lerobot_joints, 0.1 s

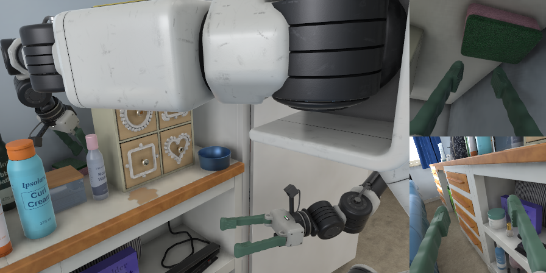R joints 53 24 -91 100 28 8 -160, 383 130 653, 46 89 3, 89 -46 -1, 90. L joints 126 23 -90 33 -68 24 33, 842 278 788, 24 -45 -86, 93 35 7, 44. Torso joints 256. Camera -45 587 1126, 70 -63 -33, -67 -74 -4
{"right_j1.pos": 52.7, "right_j2.pos": 24.0, "right_j3.pos": -90.6, "right_j4.pos": 99.8, "right_j5.pos": 28.0, "right_j6.pos": 7.7, "right_j7.pos": -159.8, "right_grip.pos": 73, "left_j1.pos": 125.7, "left_j2.pos": 23.0, "left_j3.pos": -89.8, "left_j4.pos": 32.8, "left_j5.pos": -67.9, "left_j6.pos": 23.5, "left_j7.pos": 33.5, "left_grip.pos": 35, "t1.pos": 256.1}

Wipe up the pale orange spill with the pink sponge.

{"right_j1.pos": 52.6, "right_j2.pos": 24.0, "right_j3.pos": -90.6, "right_j4.pos": 99.8, "right_j5.pos": 28.0, "right_j6.pos": 7.7, "right_j7.pos": -159.8, "right_grip.pos": 73, "left_j1.pos": 127.4, "left_j2.pos": 23.0, "left_j3.pos": -87.6, "left_j4.pos": 32.8, "left_j5.pos": -71.8, "left_j6.pos": 19.9, "left_j7.pos": 41.3, "left_grip.pos": 52, "t1.pos": 256.1}
